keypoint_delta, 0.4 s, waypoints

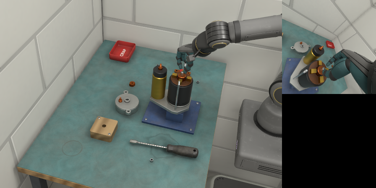R 170 691 926, -1 100 0, -50 -1 87, 5, tips 13 28 103, 14 54 103, 5 37 56. Base. Camera 901, 3 66 75, 100 -4 0

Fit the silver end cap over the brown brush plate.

R499494500513500482492500517t499485502i498512502m500499506 B500500500
